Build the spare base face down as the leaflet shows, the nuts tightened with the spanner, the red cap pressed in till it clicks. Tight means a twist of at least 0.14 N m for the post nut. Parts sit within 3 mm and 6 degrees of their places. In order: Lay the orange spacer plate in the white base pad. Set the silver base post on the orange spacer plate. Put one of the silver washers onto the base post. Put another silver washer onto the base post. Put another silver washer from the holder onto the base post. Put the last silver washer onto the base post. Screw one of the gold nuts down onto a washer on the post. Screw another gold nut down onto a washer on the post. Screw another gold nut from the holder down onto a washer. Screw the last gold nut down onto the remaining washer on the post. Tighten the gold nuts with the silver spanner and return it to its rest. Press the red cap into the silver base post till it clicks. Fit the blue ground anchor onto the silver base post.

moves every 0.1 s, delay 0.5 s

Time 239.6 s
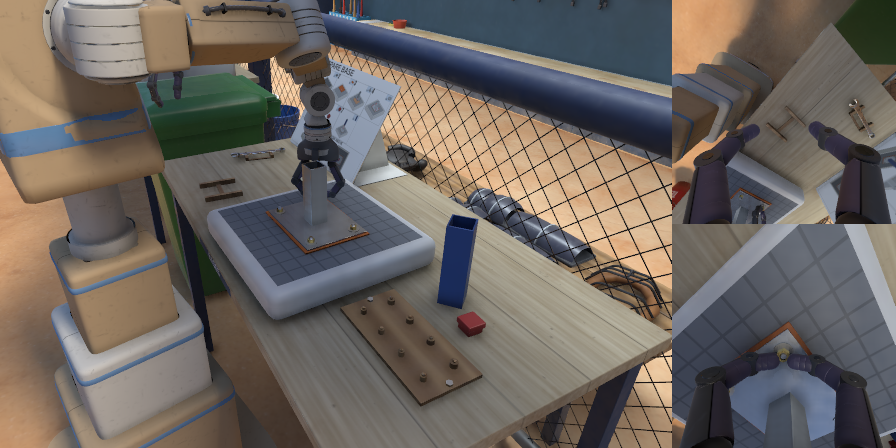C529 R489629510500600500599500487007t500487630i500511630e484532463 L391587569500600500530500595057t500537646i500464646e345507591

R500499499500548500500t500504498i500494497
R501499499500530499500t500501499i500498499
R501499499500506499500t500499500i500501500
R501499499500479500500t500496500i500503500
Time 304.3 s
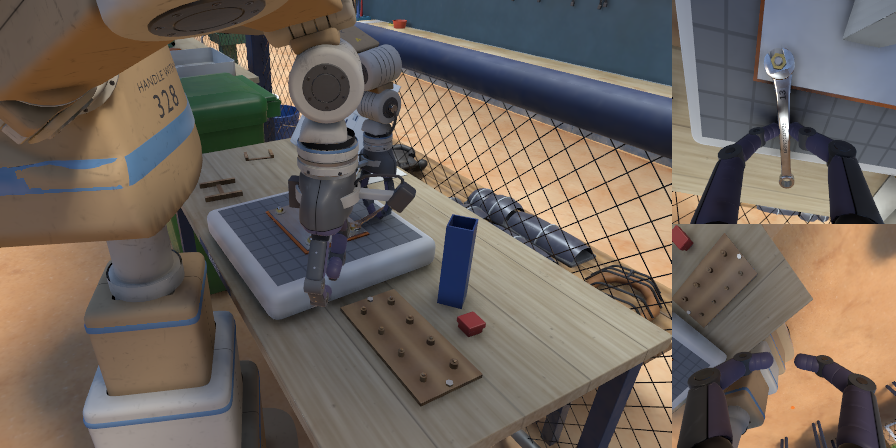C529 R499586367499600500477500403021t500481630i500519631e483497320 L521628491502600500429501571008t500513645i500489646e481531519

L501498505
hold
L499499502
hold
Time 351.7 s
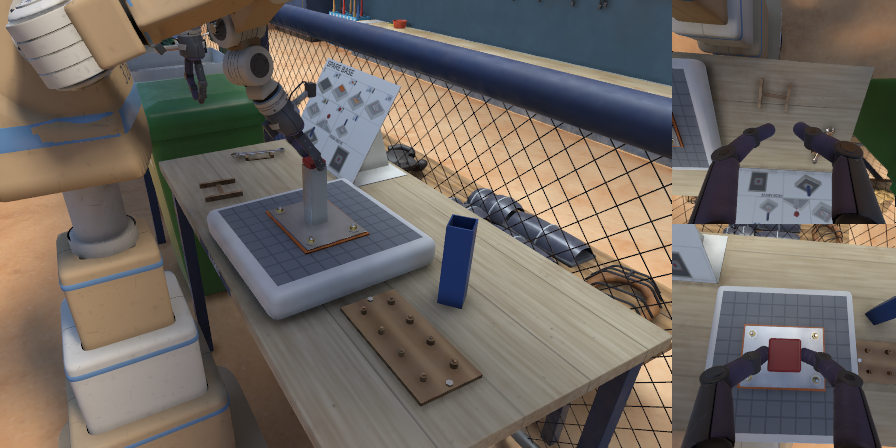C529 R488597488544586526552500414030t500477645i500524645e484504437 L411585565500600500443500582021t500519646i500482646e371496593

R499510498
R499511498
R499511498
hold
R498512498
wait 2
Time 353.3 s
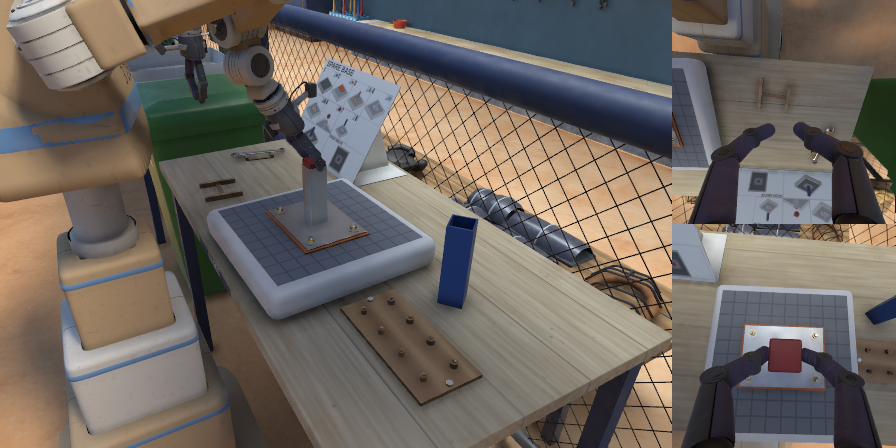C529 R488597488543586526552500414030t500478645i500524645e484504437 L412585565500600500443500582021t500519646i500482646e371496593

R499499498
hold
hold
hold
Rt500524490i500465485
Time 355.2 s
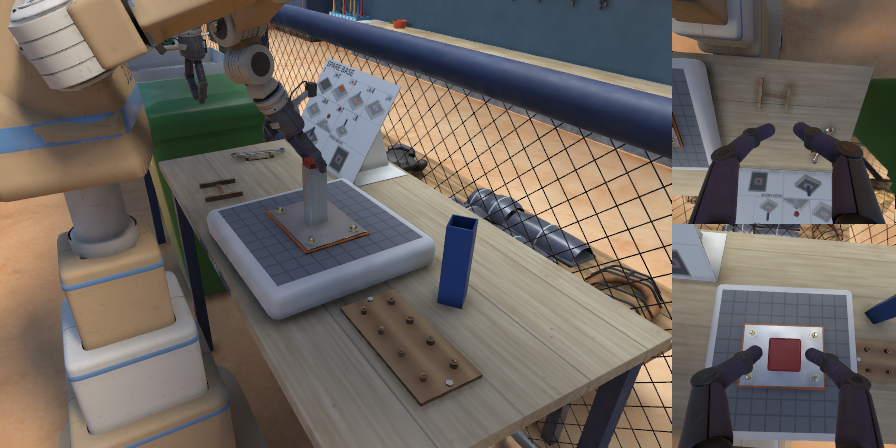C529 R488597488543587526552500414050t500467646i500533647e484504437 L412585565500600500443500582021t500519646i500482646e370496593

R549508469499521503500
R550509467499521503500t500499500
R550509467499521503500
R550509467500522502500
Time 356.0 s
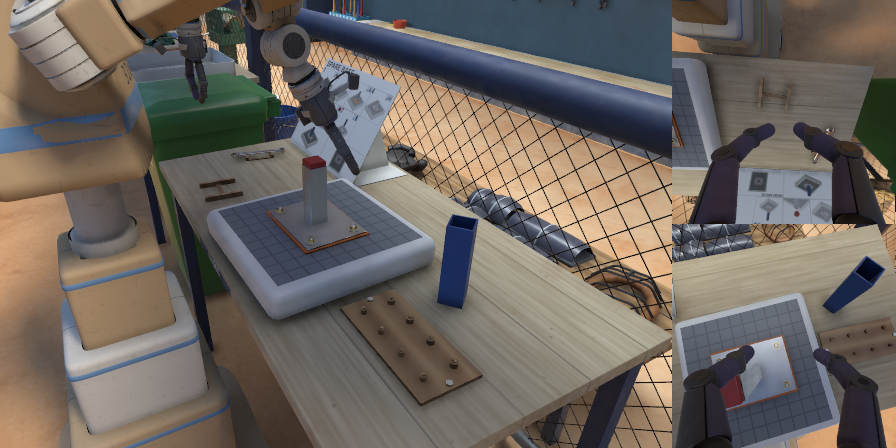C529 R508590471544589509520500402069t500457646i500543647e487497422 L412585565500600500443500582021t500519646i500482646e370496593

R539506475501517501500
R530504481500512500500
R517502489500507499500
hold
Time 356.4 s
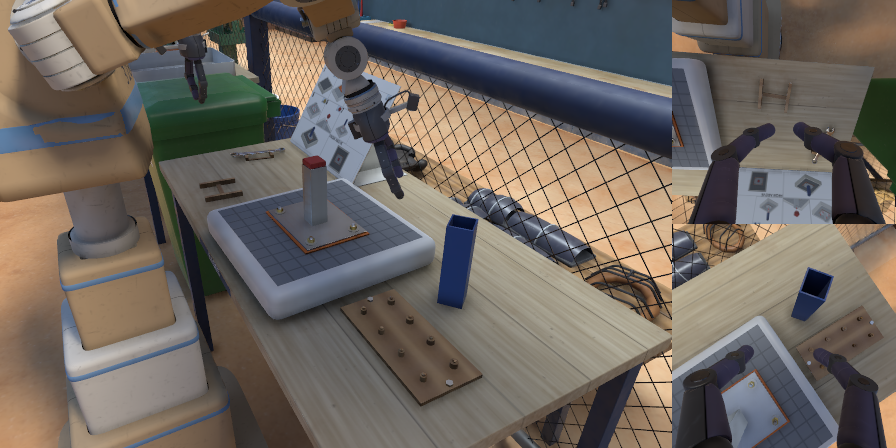C529 R534595455539592493483500402070t500456646i500543647e492506416 L412585565500600500443500582021t500519646i500482646e370496593

hold
R498498500
hold
hold
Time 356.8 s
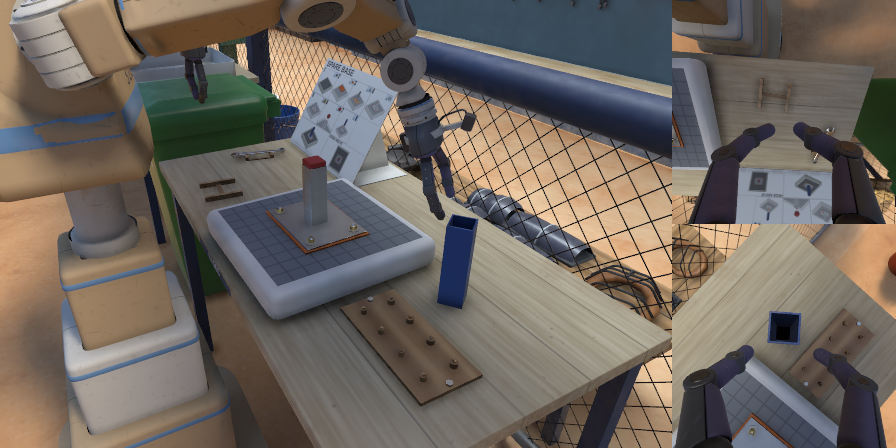C529 R550598445534593485461499408070t500456646i500543647e492512419 L412585565500600500443500582021t500519646i500482646e370496593

R498499500
hold
hold
hold
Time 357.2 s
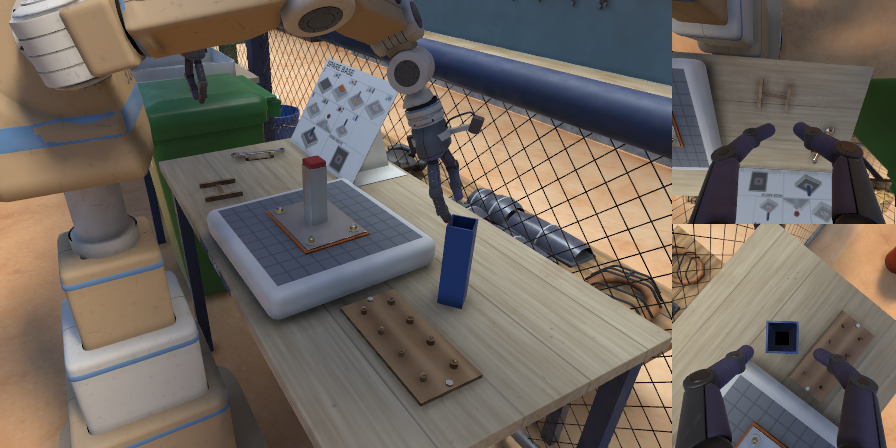C529 R550598445535593485460500408070t500456646i500543647e492512419 L412585565500600500443500582021t500519646i500482646e370496593

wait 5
R501510498500500501500
R504521497500499501500e502523506
R505524496e503527502
R505524496
R505523496
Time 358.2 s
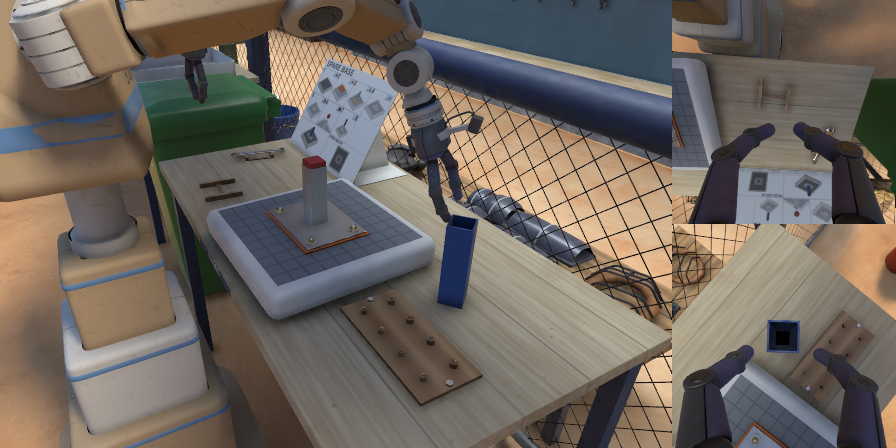C529 R550599445535593485460500408070t500456646i500543647e492512419 L412585565500600500443500582021t500519646i500482646e370496593

R504521497
R503519497
R503516497
R501509498
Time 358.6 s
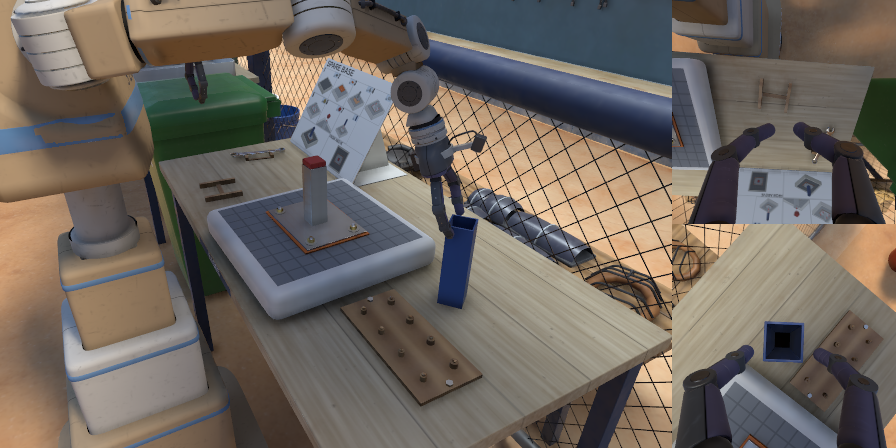C529 R553609444534593485461499408070t500456646i500543647e493521421 L412585565500600500443500582021t500519646i500482646e370496593

hold
hold
Rt500506500i500494500
Rt500512500i500488500
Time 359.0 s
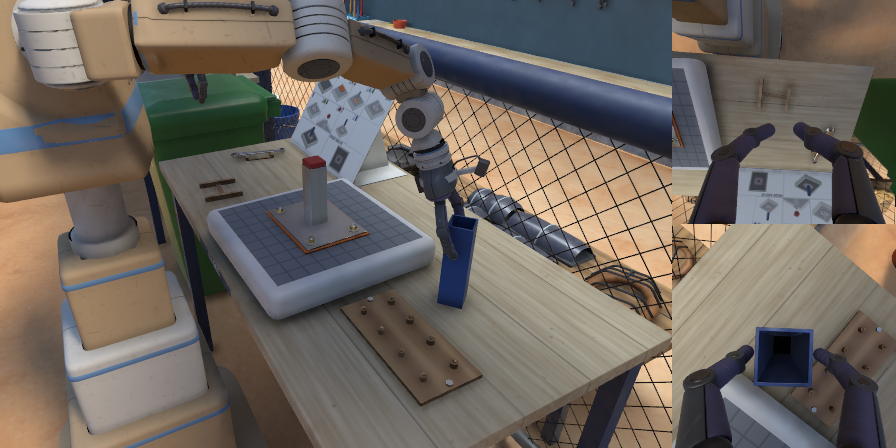C529 R555618444534593485461499408070t500456646i500543647e492529424 L412585565500600500443500582021t500519646i500482646e370496593

Rt500512500i500488500
Rt500512500i500488500
Rt500511500i500488500
Rt500507498i500490498
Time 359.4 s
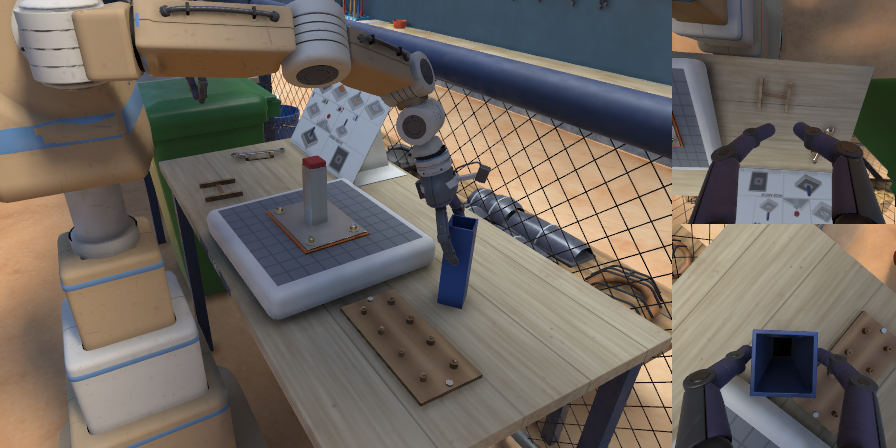C529 R555619443534593485461499408068t500457646i500542647e492529424 L412585565500600500443500582021t500519646i500482646e370496593

Rt500517494i500475491
Rt500527488i500461481
Rt500529488i500460481
Rt500531487i500459480
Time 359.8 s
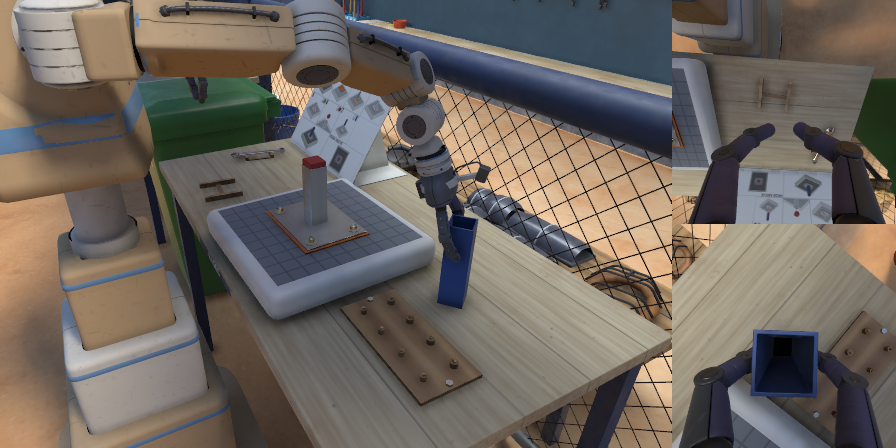C529 R555619444534593485461500408043t500470647i500530647e492529424 L412585565500600500443500582021t500519646i500482646e370496593

Rt500531488
hold
hold
hold
hold
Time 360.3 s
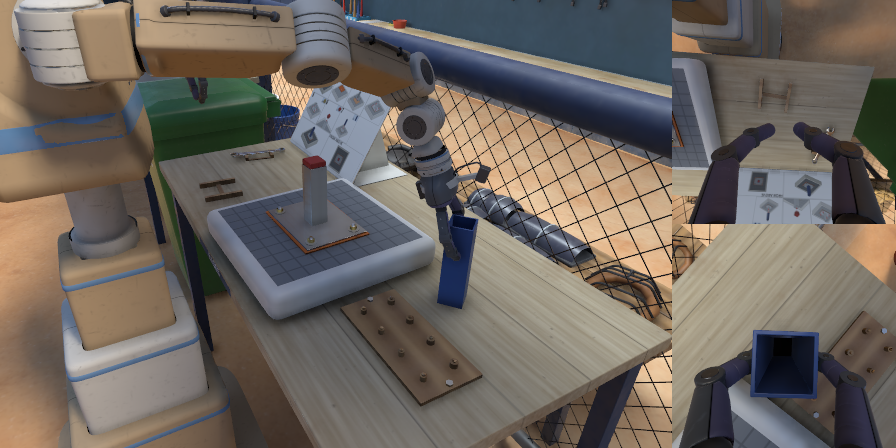C529 R555619444534593485461499408040t500471646i500528646e492529424 L412585565500600500443500582021t500519646i500482646e370496593

hold
R497497498
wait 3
R498486499
R498475499
R495468501501499500500
R490465504501497500500
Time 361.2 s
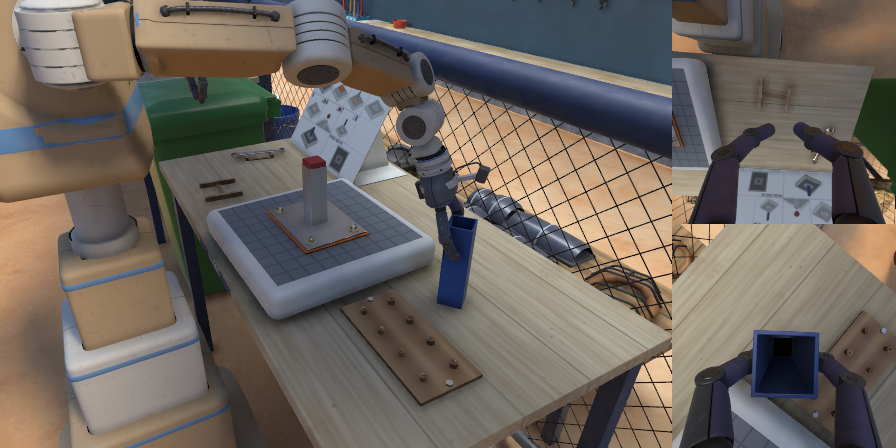C529 R555619443534593485461500408040t500471646i500528646e493529423 L412585565500600500443500582021t500519646i500482646e370496593

R481464511500493500500
R472465516500489500500
R467465519500487500500
R466466520500486500500
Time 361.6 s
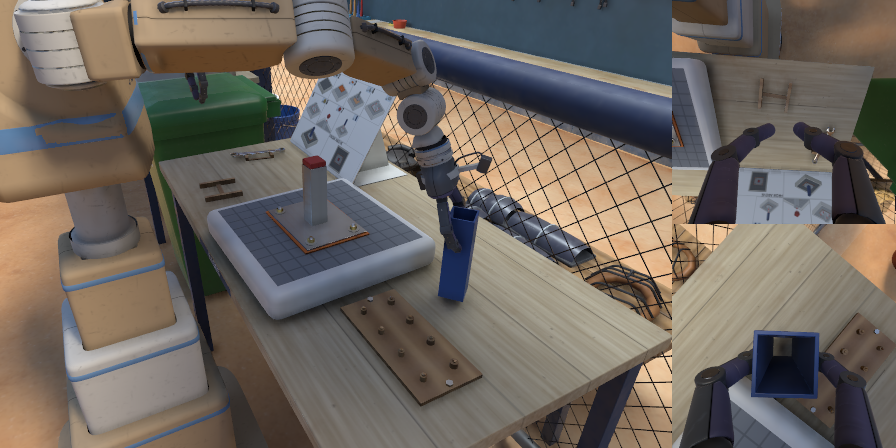C529 R555612443534593486461500408040t500471646i500528646e493523421 L412585565500600500443500582021t500519646i500482646e370496593

R467467521500486501500
R467467521500486501500
R467467521500487500500e492476504
R466466521500487500500e489471507
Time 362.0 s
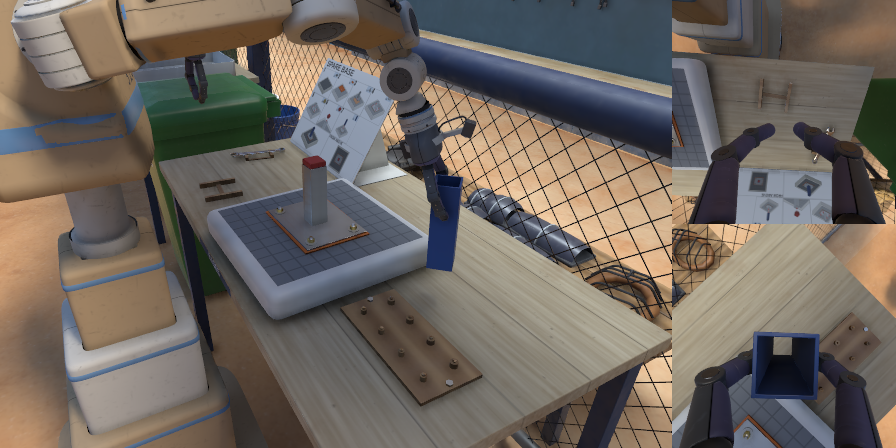C529 R546599449536593490473501404040t500471646i500528646e494514415 L412585565500600500443500582021t500519646i500482646e370496593

R465466521500486501500e486468508
R466467521500486501500e487473507
R467467520500486501500e487477507
R467467521500486500500e483473508
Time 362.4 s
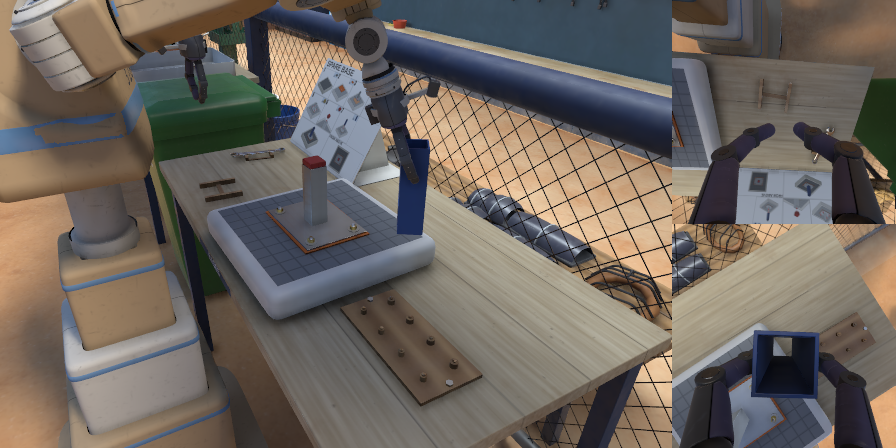C529 R531585459538593499496500400040t500471646i500528646e491501412 L412585565500600500443500582021t500519646i500482646e370496593

R466468521500486500500e481474509
R466471521500487501500e484480509
R463476523500486501500e487486511
R462484524501486500500e489490513
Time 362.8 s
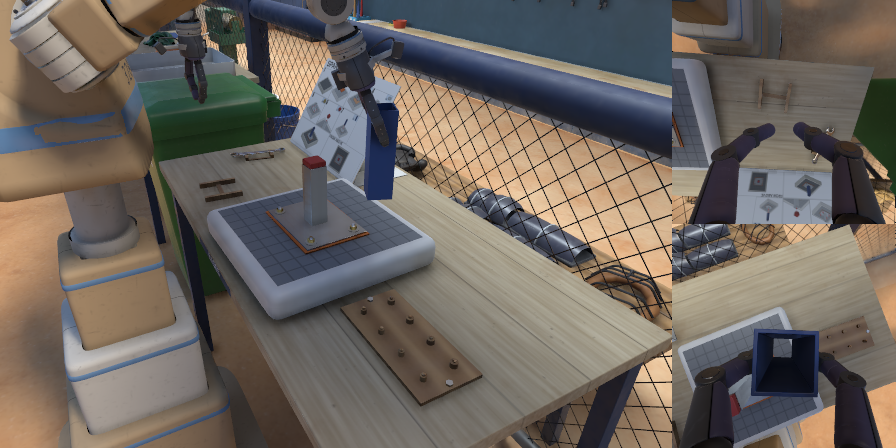C529 R516571468537593506516500401040t500471646i500528646e485489413 L412585565500600500443500582021t500519646i500482646e370496593

R463492523501487500500e491494515
R469498519500489501500e494497515
R480502512500493501500e497501512
R489504505e500503507
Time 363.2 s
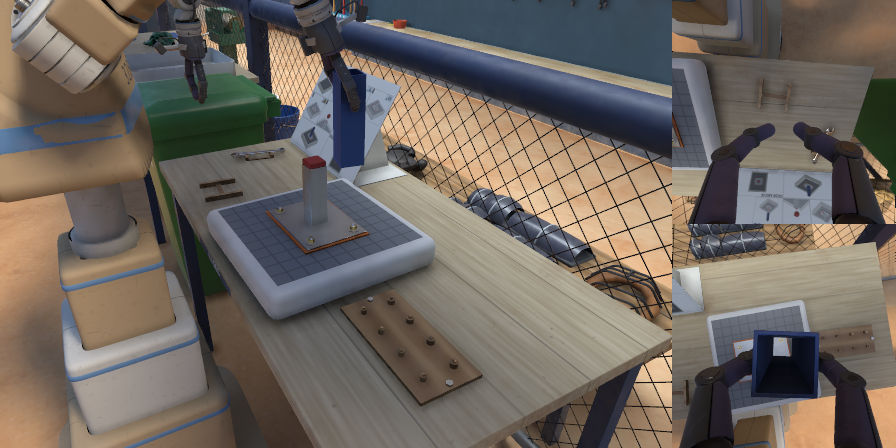C529 R502560478535593513536500407040t500471646i500528646e478479417 L412585565500600500443500582021t500519646i500482646e370496593

R496505500e502504504
R498503499e502503502
R499501498e501502501
R499498498e501501500
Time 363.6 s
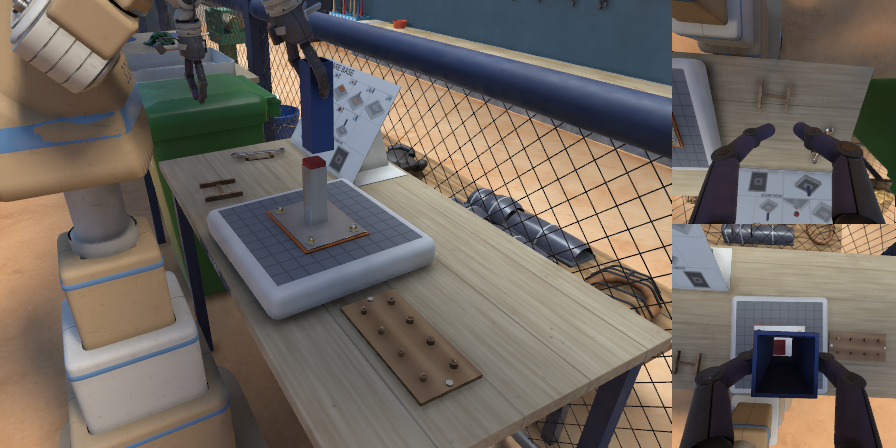C529 R489559486532593519550500414040t500471646i500528646e475477422 L412585565500600500443500582021t500519646i500482646e370496593

Re501500500
hold
hold
hold
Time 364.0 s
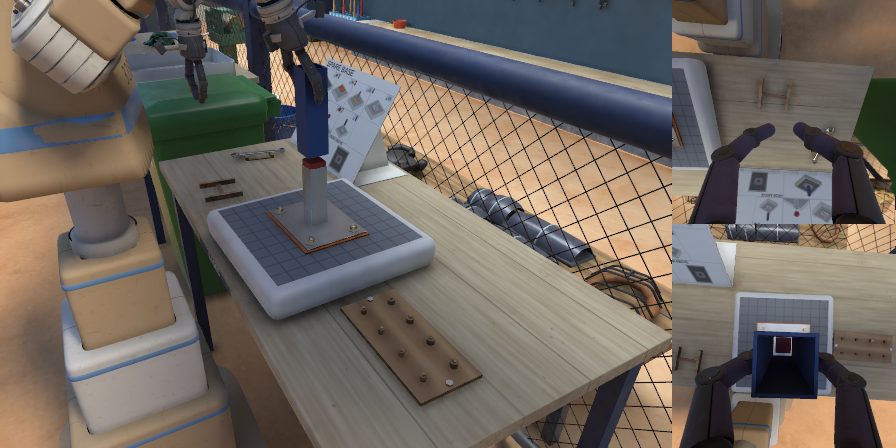C529 R488562487532593519551500414040t500471646i500528646e475478424 L412585565500600500443500582021t500519646i500482646e370496593

R500497498
R500498498
R500498498
hold
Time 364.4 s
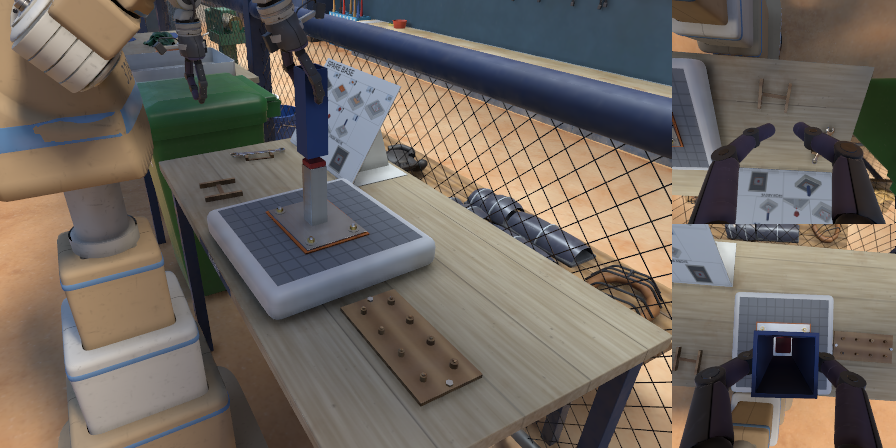C529 R488562487532593519551500414040t500471646i500528646e475478424 L412585565500600500443500582021t500519646i500482646e370496593

hold
hold
hold
hold
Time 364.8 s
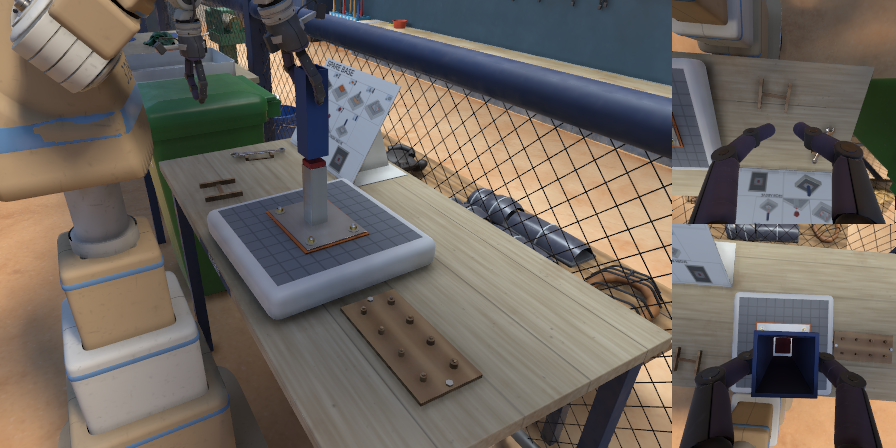C529 R488562487532593519551500414040t500471646i500528646e475479424 L412585565500600500443500582021t500519646i500482646e370496593

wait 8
R499498498
R499500498500499500500
R499502498
R500502498
R499502499
R499502499
R499503498
R499503498
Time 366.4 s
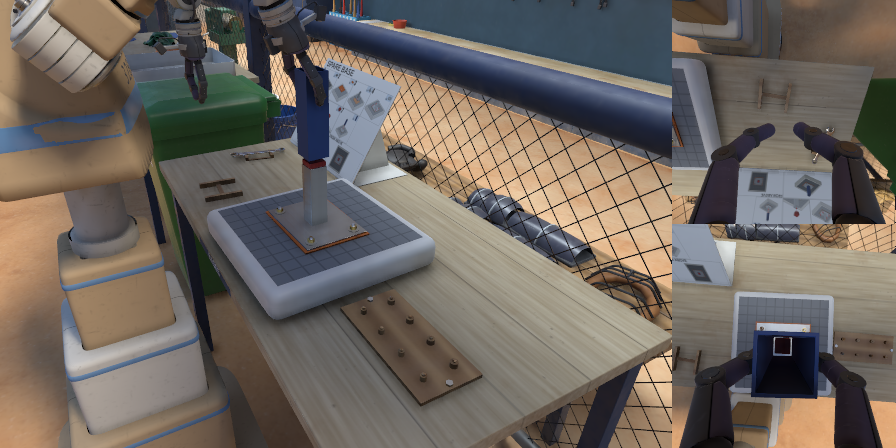C529 R488563487531593519552500415040t500471646i500528646e476479424 L412585565500600500443500582021t500519646i500482646e370496593

R499502498
R499502498
R499502498
R498503499
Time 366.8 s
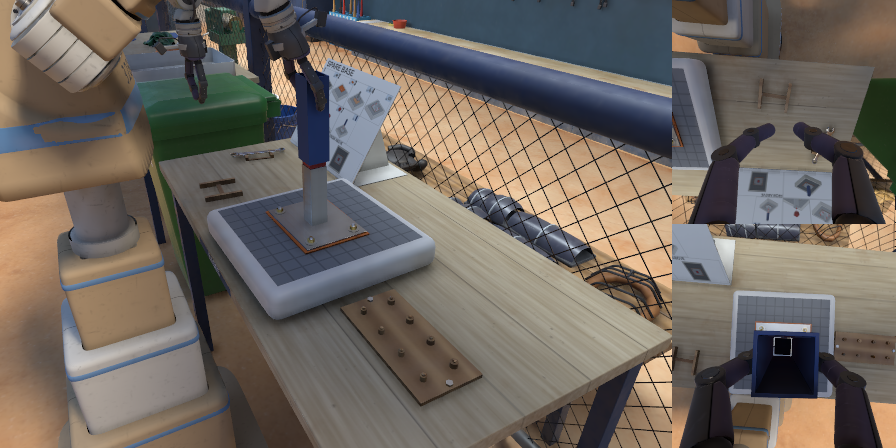C529 R488566487531593519552500415040t500471646i500528646e476480425 L412585565500600500443500582021t500519646i500482646e370496593

R498502499
R499500498
hold
hold
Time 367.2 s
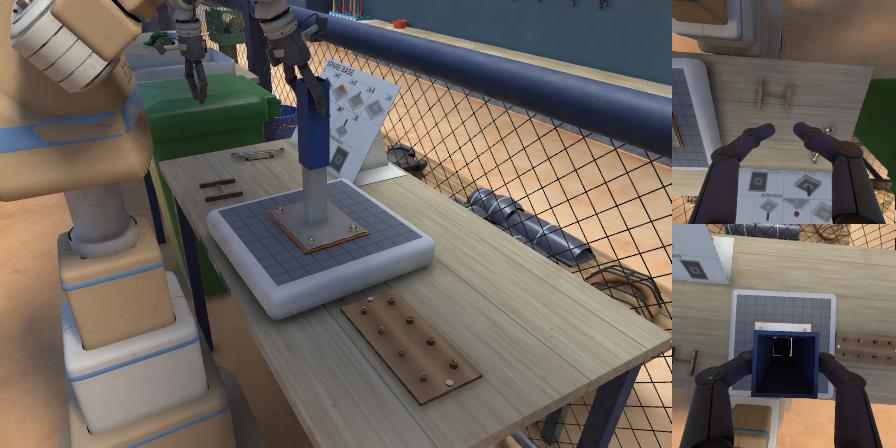C529 R488569487531593519552500415040t500471646i500528646e478482425 L412585565500600500443500582021t500519646i500482646e370496593

R499498498
R499508498
R499519499
R499525499
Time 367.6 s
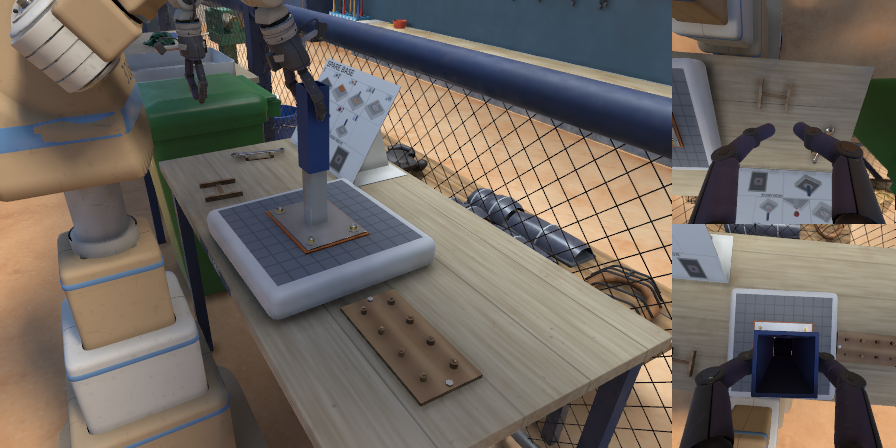C529 R488570487531593519552500415040t500471646i500528646e478483426 L412585565500600500443500582021t500519646i500482646e370496593

R498527499
R498528498e506518510
R498527498501500500500e506518508
R498527498e506520509
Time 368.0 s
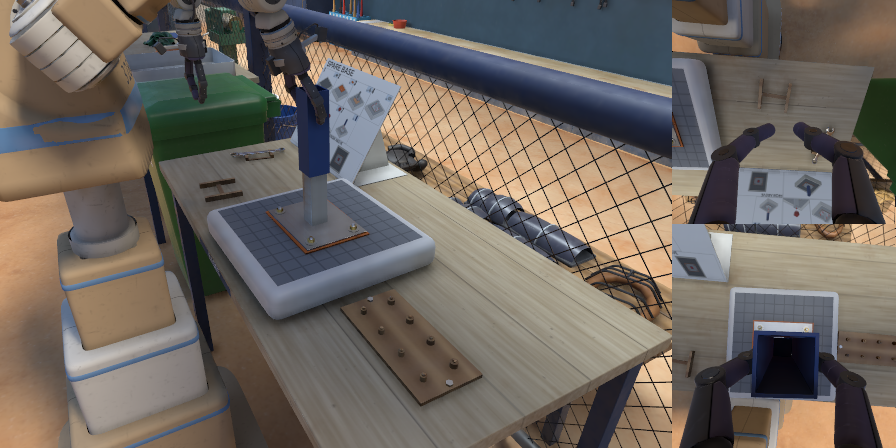C529 R488575487531593519552500415040t500471646i500528646e479486428 L412585565500600500443500582021t500519646i500482646e370496593

R499526498e505520509
R499520498e504516506
R498512498e503511503
R499506499e501507503
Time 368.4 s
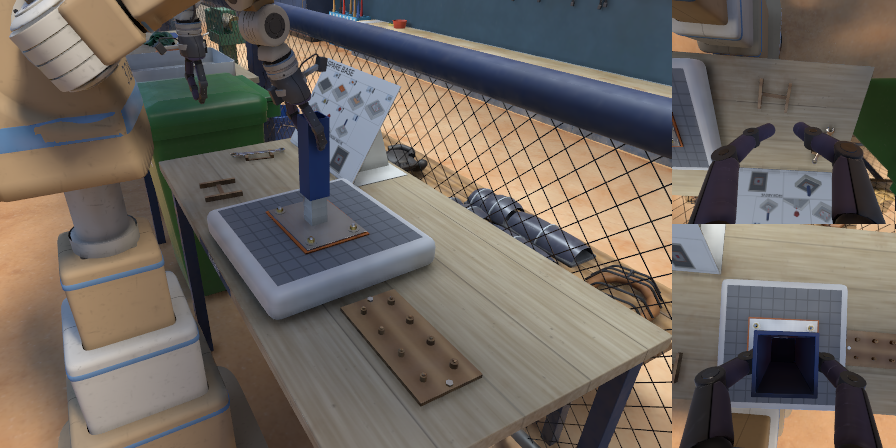C529 R488587487531593519552500415040t500471646i500528646e482492431 L412585565500600500443500582021t500519646i500482646e370496593

R499504499
R499502498
R499502498
hold
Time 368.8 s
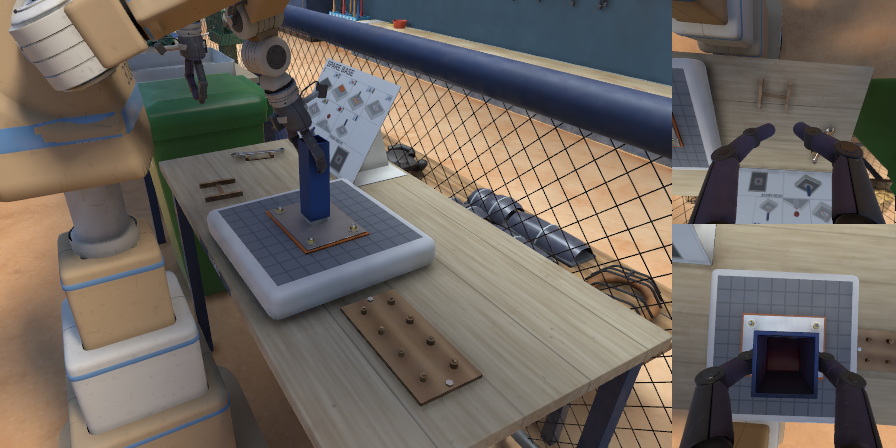C529 R488599487531593520552501415040t500471646i500528646e484501435 L412585565500600500443500582021t500519646i500482646e370496593

hold
R499500498
hold
hold
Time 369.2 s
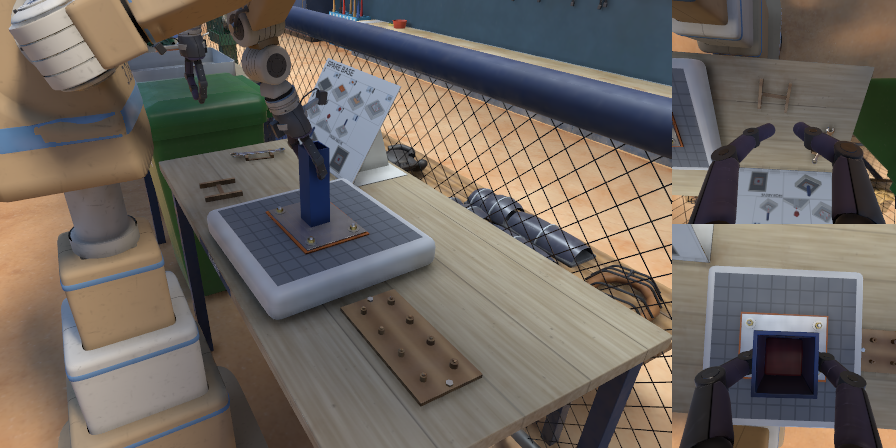C529 R488601487531593520552501415040t500471646i500528646e484502436 L412585565500600500443500582021t500519646i500482646e370496593

hold
R499497498
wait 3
R499497498
hold
hold
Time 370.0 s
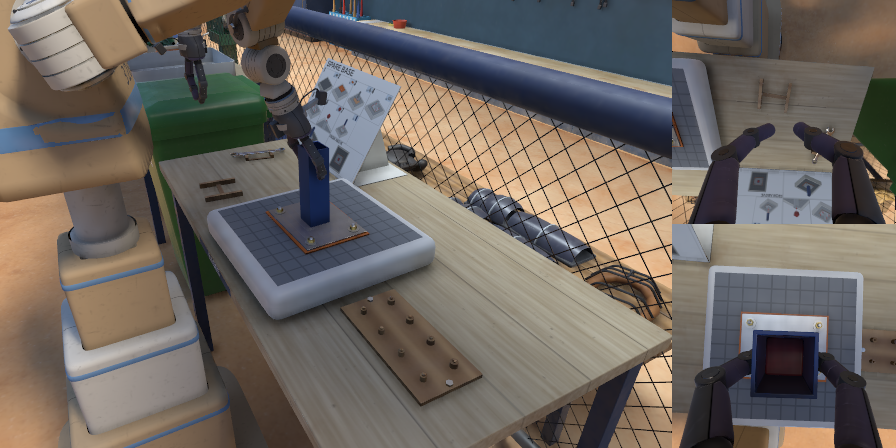C529 R488601487531593520552500415040t500471646i500528646e484502436 L412585565500600500443500582021t500519646i500482646e370496593

R499497499
R499499499t500525491i500465485
Rt500510498i500486497
Rt500499500i500501500
Rt500497500i500503500
Rt500496500i500505500
Rt500489500i500512500
Rt500489500i500510500
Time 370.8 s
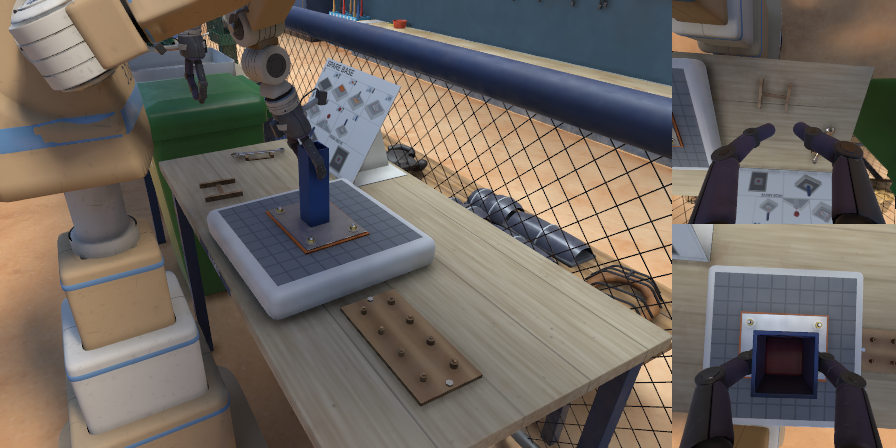C529 R488601487531593520552501415040t500471646i500528646e484502436 L412585565500600500443500582021t500519646i500482646e370496593

Rt500494500i500507500
Ri500502500
Rt500501500
hold
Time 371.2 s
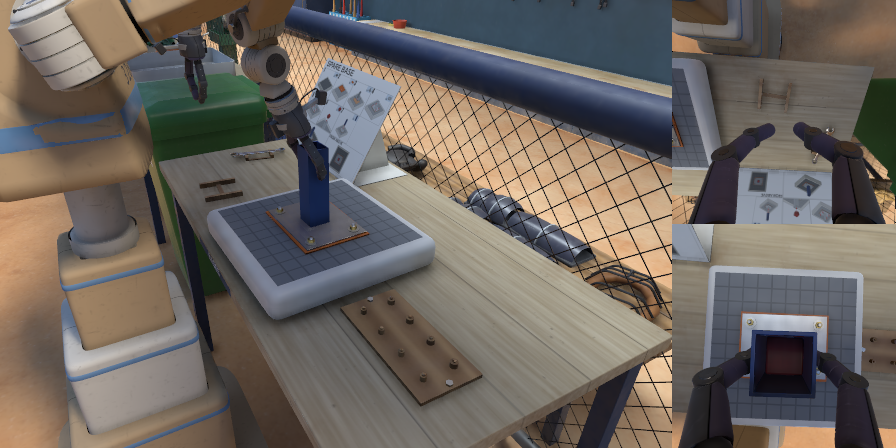C529 R488601487531593520552501415047t500467646i500531646e484502436 L412585565500600500443500582021t500519646i500482646e370496593

hold
R499497498
R498489497
R496479496
R494470495
R493465495
R493464493
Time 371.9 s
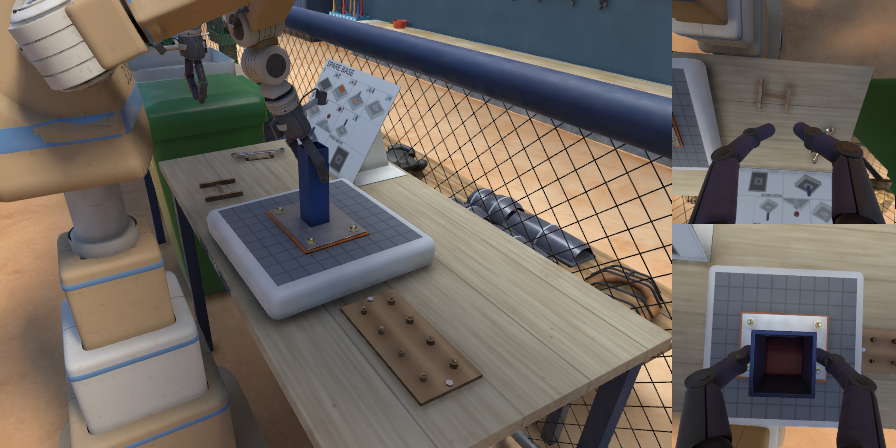C529 R488601487531593520552501415065t500459646i500540647e484502436 L412585565500600500443500582021t500519646i500482646e370496593

R494465489
R497473475497500504500
R501482459494500509500
R504490448493500512500e507495451
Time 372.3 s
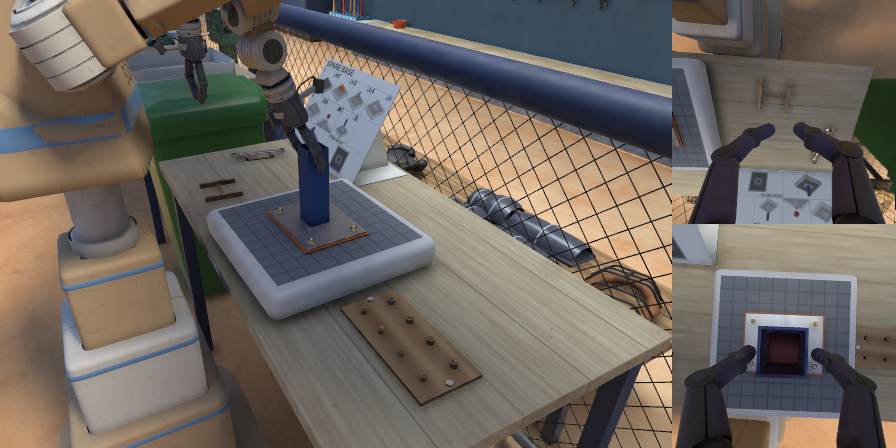C529 R486593486531593520552501415065t500459646i500540647e483496433 L412585565500600500443500582021t500519646i500482646e370496593

R505493443492500513500
R505495441491500514500
R504496443491500513500
R503497454493500510500
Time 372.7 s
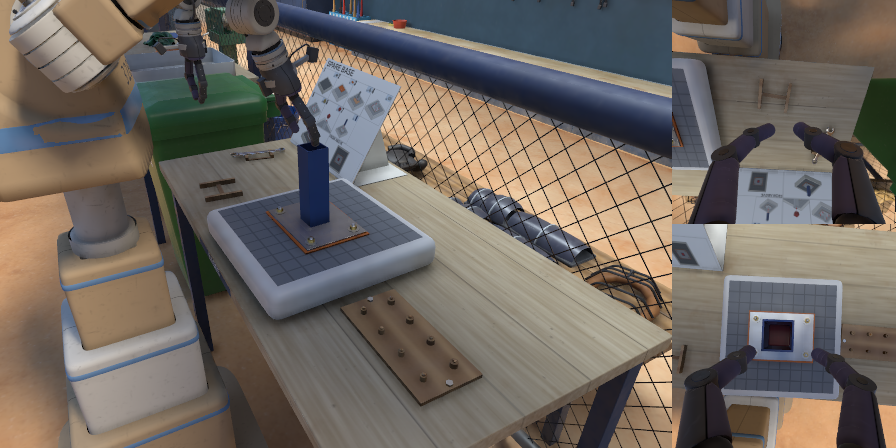C529 R484579481529594519552501415065t500459646i500540647e481487424 L411585565500600500443500582021t500519646i500482646e370496593

R502498467495500508500
R501499482
hold
R499499499
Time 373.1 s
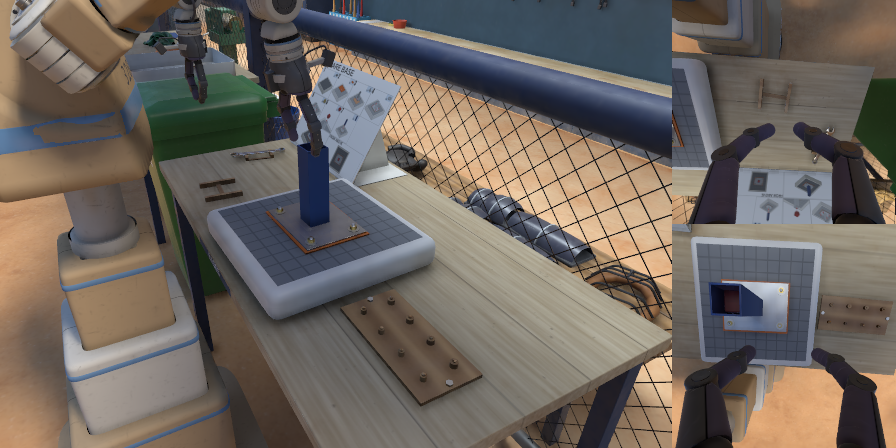C529 R486576457512599508552501415065t500459646i500540647e484486402 L412585565500600500443500582021t500519646i500482646e370496593

R499499500499500500500
R499499499
hold
hold
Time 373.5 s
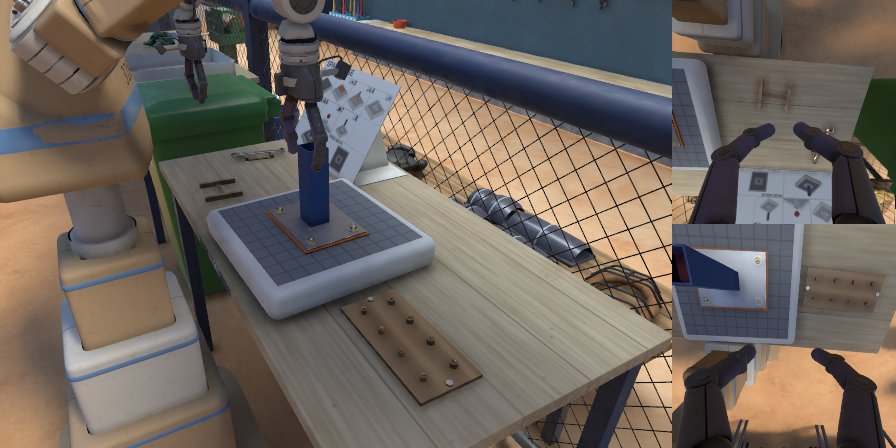C529 R487575443500600502552501415065t500459646i500540647e484488390 L412585565500600500443500582021t500519646i500482646e370496593

hold
hold
hold
hold
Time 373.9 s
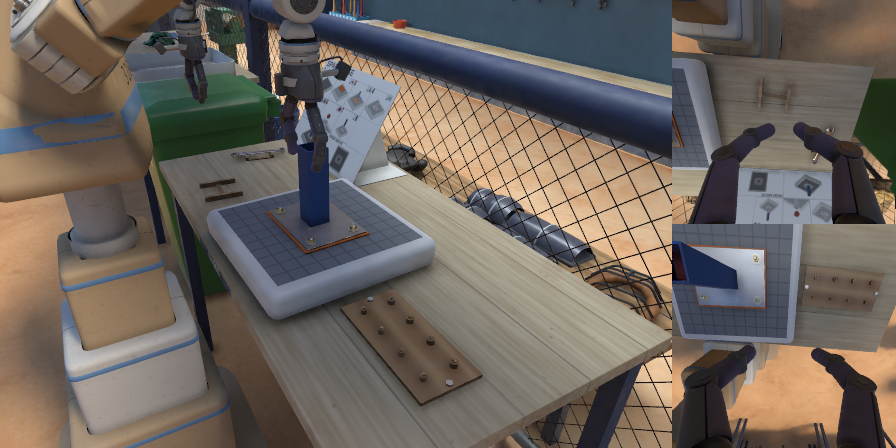C529 R487575442500600500552500415065t500459646i500540647e484488391 L412585565500600500443500582021t500519646i500482646e370496593

hold
hold
hold
hold
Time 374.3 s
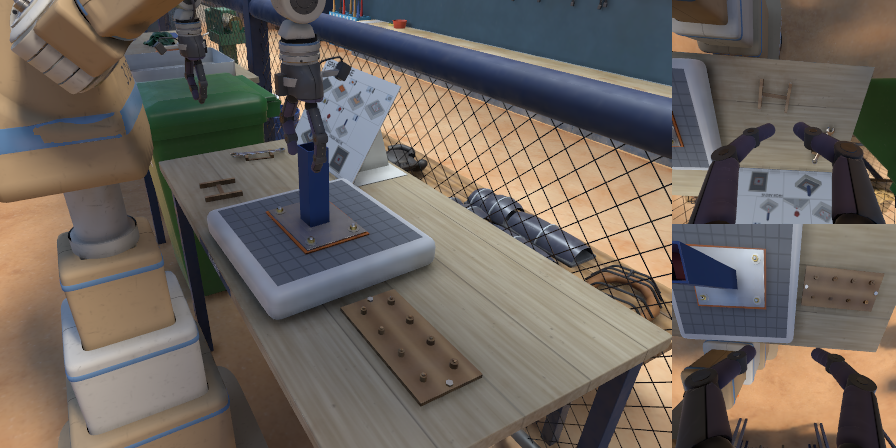C529 R487575442500600500552500415065t500459646i500540647e484488391 L412585565500600500443500582021t500519646i500482646e370496593

hold
hold
hold
hold
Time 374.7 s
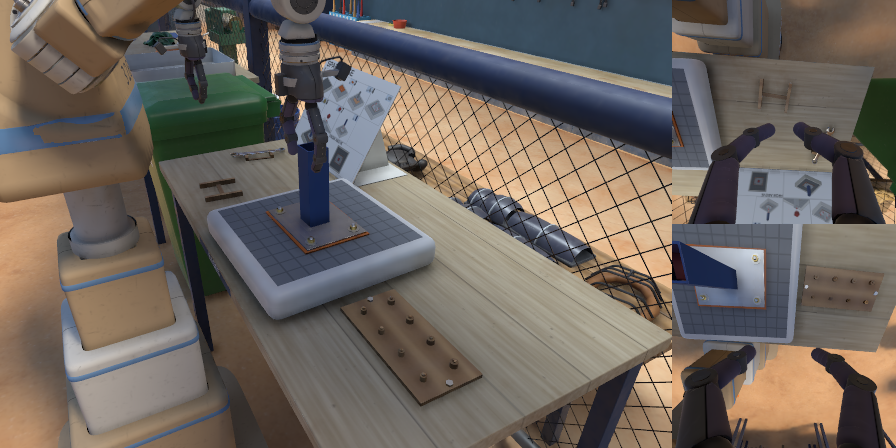C529 R487575442500600500552500415065t500459646i500540647e484488391 L412585565500600500443500582021t500519646i500482646e370496593

done
